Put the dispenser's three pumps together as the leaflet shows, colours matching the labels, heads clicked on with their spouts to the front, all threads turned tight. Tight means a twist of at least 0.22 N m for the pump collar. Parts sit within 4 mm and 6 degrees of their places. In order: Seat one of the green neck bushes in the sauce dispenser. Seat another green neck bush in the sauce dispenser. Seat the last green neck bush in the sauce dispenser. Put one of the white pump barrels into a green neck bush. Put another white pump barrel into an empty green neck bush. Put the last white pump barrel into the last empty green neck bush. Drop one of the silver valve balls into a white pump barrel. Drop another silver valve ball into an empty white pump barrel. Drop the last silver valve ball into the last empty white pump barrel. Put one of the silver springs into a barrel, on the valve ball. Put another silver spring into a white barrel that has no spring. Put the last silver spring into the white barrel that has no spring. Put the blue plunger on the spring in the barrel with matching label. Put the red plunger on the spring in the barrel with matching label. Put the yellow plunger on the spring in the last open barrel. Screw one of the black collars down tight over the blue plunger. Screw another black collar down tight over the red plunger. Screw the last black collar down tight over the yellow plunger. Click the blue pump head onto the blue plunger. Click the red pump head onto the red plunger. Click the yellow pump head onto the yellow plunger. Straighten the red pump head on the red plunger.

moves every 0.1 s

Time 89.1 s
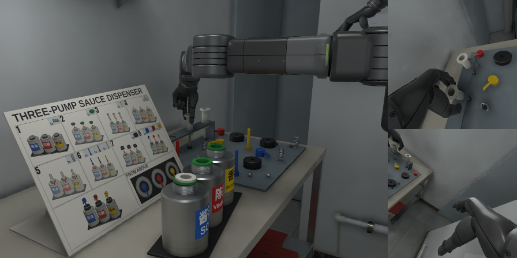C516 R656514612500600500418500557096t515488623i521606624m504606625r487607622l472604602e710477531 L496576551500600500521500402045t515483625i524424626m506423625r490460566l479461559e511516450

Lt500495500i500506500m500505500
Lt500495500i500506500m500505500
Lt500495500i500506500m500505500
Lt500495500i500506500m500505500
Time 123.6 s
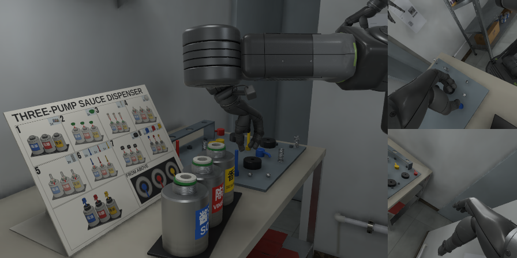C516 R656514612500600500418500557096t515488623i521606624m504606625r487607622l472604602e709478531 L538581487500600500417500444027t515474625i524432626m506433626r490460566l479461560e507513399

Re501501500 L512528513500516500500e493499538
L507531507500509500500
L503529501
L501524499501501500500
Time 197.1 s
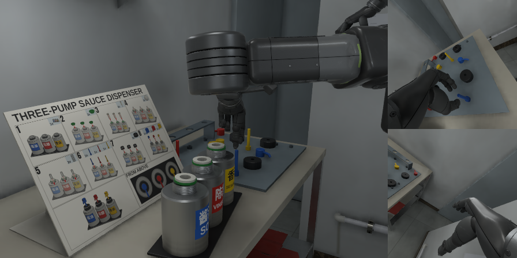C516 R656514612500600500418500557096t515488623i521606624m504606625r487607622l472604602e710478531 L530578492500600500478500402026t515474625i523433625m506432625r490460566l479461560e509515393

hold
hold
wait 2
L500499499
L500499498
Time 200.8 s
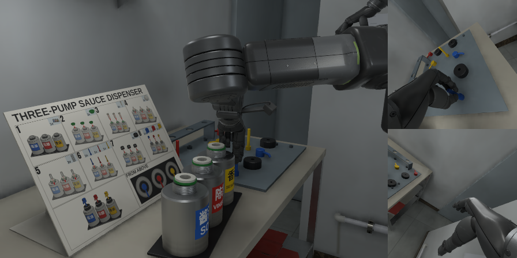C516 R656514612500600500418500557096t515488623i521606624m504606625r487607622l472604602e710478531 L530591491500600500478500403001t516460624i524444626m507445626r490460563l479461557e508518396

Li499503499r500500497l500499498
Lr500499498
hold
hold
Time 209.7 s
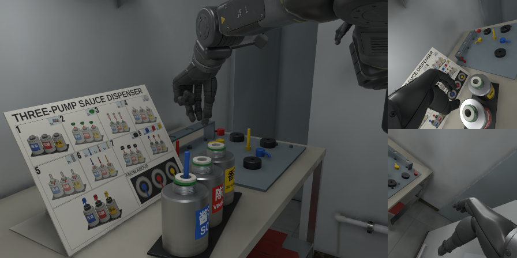C516 R656514611500600501418500557096t515488623i521606624m504606625r487607622l472604602e710478531 L503549443500600503547503412026t515474625i524433625m507433626r490459566l479461559e549487351

L503501534500481500500
L502502534500480500500
L501502535500480500500
L499501534500480500500
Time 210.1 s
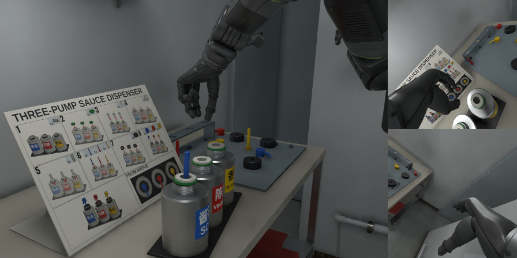C516 R656514611500600500418500557096t515488623i521606624m504606625r487607622l472604602e710478531 L504550457500600502569501427026t515474625i524433625m507433626r490459566l479461559e539477364

L498501534501479500500e459518529
L497501533501479500500
L495501534500480500500
L495501534499480500500
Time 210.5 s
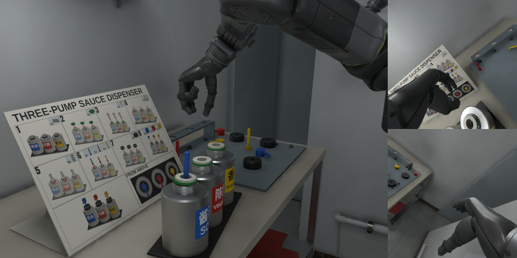C516 R656514611500600500418500557096t515488623i521606624m504606625r487607622l472604602e710478531 L502550471499600502586501449026t515474625i524433625m507433626r490459566l479461559e522486377

L495501531500482500500
L495501525500485501500
L495501519500487501500e478586542
L495501518500486500500e487589550
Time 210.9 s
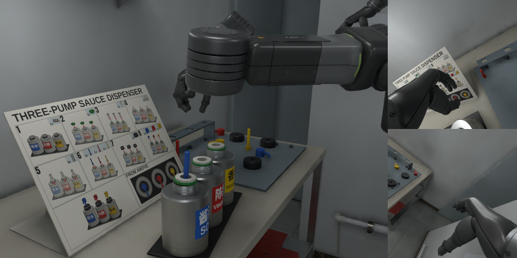C516 R656514612500600500418500557096t515488623i521606624m504606625r487607622l472604602e710478531 L500551481499600502595502469026t515474625i524433625m507433626r490459566l479461559e509513394

L494501524500484499500e494573561
L494501530499483499500e497540562
L494501532498483500500e496505552
L493500530499483501500e495481539
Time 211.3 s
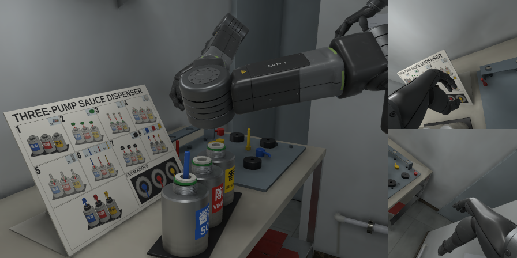C516 R656514612500600500418500557096t515488623i521606624m504606625r487607622l472604602e710478531 L497552493500600500600500493026t515474625i524433625m507433626r490459566l479461559e507532416

L490503527500483501500e497478534
L489507526500483500500e500484535
L487514528500482500500e503491538
L486519530500481500500e506498540
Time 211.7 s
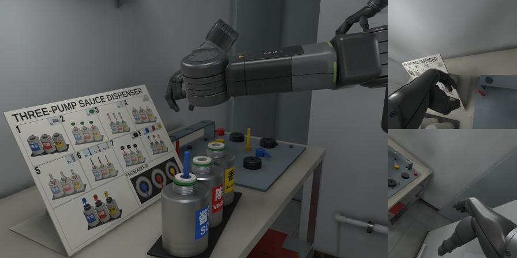C516 R656514611500600500418500557096t515488623i521606624m504606625r487607622l472604602e710478531 L492557504500600500598500518026t515474625i524433625m507433626r490459566l479461559e506525431

L486525530500482500500e509506539
L487529526500484500500e511511536
L491533517500489500500e509513523
L496535507500494501500
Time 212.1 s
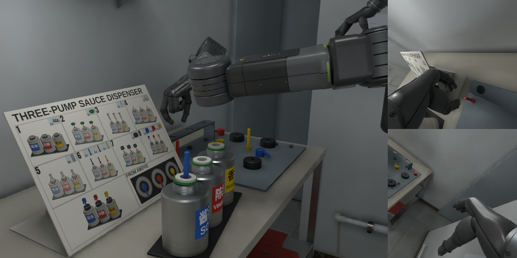C516 R656514612500600500418500557096t515488623i521606624m504606625r487607622l472604602e710478531 L487569514501600499593500537026t515474625i524433625m507433626r490459566l479461559e510529445

L499532501501498501500
L500527499
L501517499
hold
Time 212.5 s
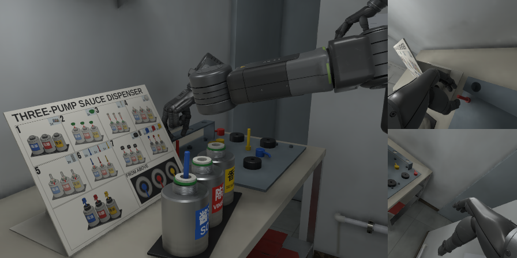C516 R656514612500600500418500557096t515488623i521606624m504606625r487607622l472604602e710478531 L487579514500600500593500538026t515474625i524433625m507433626r490459566l479461559e511533445

L501500499
hold
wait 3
L500498498
L500498497
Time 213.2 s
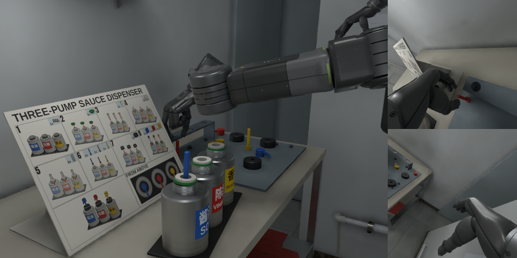C516 R656514612500600500418500557096t515488623i521606624m504606625r487607622l472604602e710478531 L487579514500600500593500538026t515474625i524433625m507433626r490459566l479461559e511533444

hold
hold
hold
L503505500
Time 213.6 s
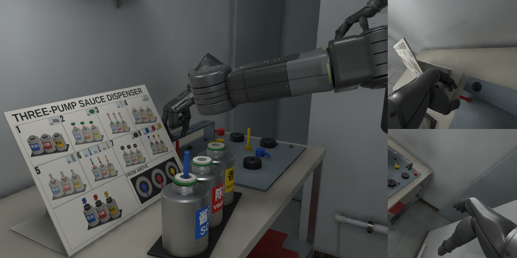C516 R656514612500600500418500557096t515488623i521606624m504606625r487607622l472604602e710478531 L487579514500600500593500538026t515474625i524433625m507433626r490459566l479461559e511533444

L504511501
L503514501500501500500
L501513500
L501514499
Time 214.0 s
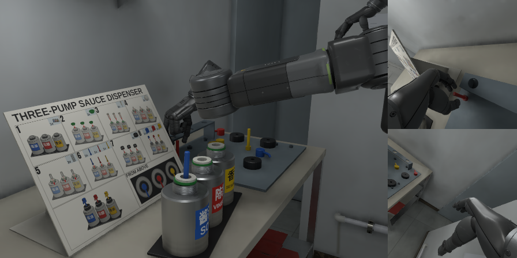C516 R656514612500600500418500557096t515488623i521606624m504606625r487607622l472604602e710478531 L488585514500600500593500537026t515474625i524433625m507433626r490459566l479461559e512536444

L501514499
L501513500
L501512500
L501507499
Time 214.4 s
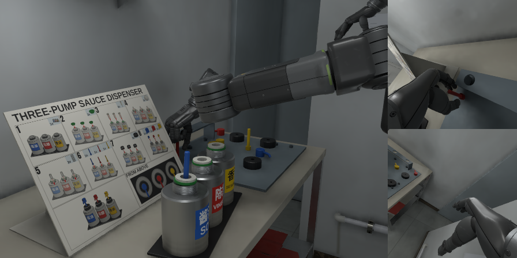C516 R656514612500600500418500557096t515488623i521606624m504606625r487607622l472604602e710478531 L488591514500600500593500537026t515474625i524433625m507433626r490459566l479461559e512538444

hold
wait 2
Lt500496500i500502500m500503500
Lt500494500i500505500m500506500
hold
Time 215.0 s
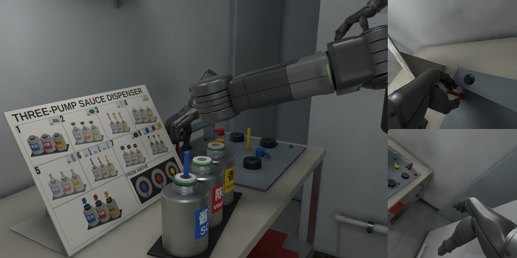C516 R656514612500600500418500557096t515488623i521606624m504606625r487607622l472604602e710478531 L488591514500600500593500537021t515471625i524435625m507435626r490459566l479461559e512538444

Lt500495500i500505500m500506500
Lt500495500i500505500m500506500
Lt500495500i500505500m500506500
Lt500495500i500505500m500506500
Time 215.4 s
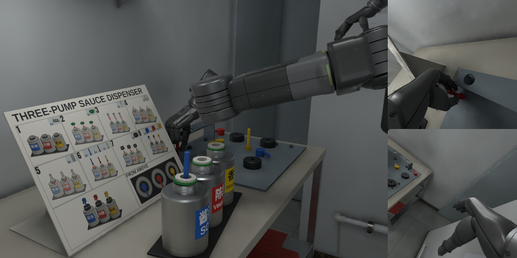C516 R656514612500600500418500557096t515488623i521606624m504606625r487607622l472604602e710478531 L488591514500600500593500537009t515465625i524440625m507442626r490459566l479461559e512538444

Lt500495500i500505500m500506500
Lt500494500i500505500m500505500
Lt500497499i499501500m499502499
Lt500492497i499503499m499503498r500500498l500500499
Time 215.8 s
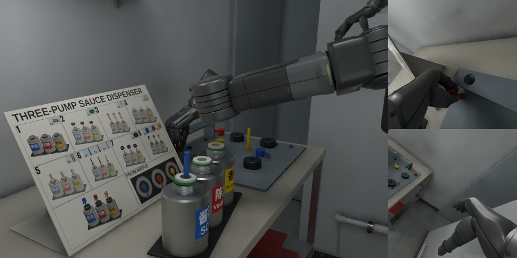C516 R656514612500600500418500557096t515488623i521606624m504606625r487607622l472604602e710478531 L488591514500600500593500537002t515462626i524444626m507447626r490459566l479461559e512538444

Lt500491496i498503498m499503497r500500497l501500497
Lt500490497i499506498m500505498
Lr500500497l501499497
Lt501492498r500500497l501500498
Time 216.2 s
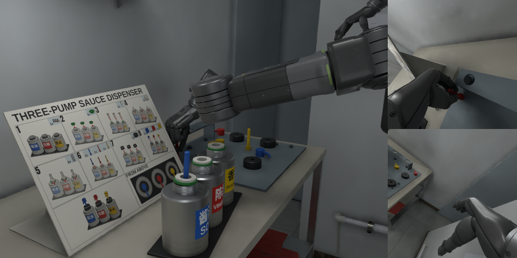C516 R656514612500600500418500557096t515488623i521606624m504606625r487607622l472604602e710478531 L488591514500600500593500537000t515461625i524444626m506448625r490460563l479461556e512538444

Ll500500498
Lr500500497l500500498
hold
L500492500
